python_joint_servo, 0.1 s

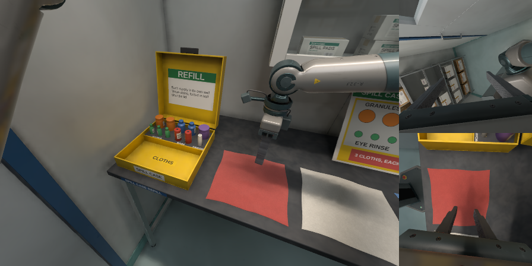R joints 120 45 -112 116 -72 81 6, 528 -227 107, 0 0 -100, 87 -50 0, 51. L joints 127 -5 5 92 10 99 74, 49 290 637, -63 24 -73, 63 -39 -67, 128. Torso joints 546. Base. Head -2 36. Camera 142 -4 487, 81 -3 -59, -4 -100 0
right.servo_j([2.089, 0.778, -1.958, 2.028, -1.251, 1.407, 0.104])
right.gripper.move(0.051)
left.servo_j([2.219, -0.090, 0.079, 1.604, 0.176, 1.732, 1.283])
left.gripper.move(0.128)
torso.move(0.546)
base.move(0.000, 0.000, 0.000)
head.move(-0.036, 0.629)

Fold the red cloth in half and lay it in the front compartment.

right.servo_j([2.091, 0.779, -1.959, 2.029, -1.250, 1.406, 0.104])
left.servo_j([2.221, -0.090, 0.080, 1.603, 0.175, 1.732, 1.283])
torso.move(0.537)
